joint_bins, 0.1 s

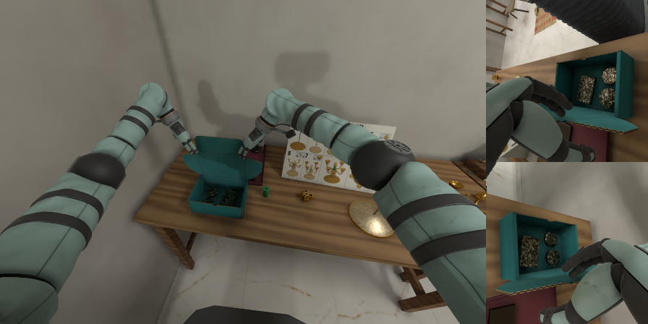R joints 94 21 -68 44 136 -90 -63, 599 21 231, 34 -2 -94, -51 84 -20, 51, tips 13 8 105, 18 71 106, 4 72 105. L joints 75 38 -24 40 130 -136 -71, 615 271 231, 34 -2 -94, 61 76 21, 51, tips 13 -7 105, 18 -71 106, 4 -72 105. Torso joints 277. Base. Head 5 37. Camera 130 9 611, 74 7 -67, 9 -100 -1

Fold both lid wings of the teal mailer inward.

125 126 128 127 125 131 125 160 128 129 128 128 127 128 128 127 128 125 126 129 128 122 133 123 161 128 127 128 128 128 128 128 129 128 128 128 128 128 128 128
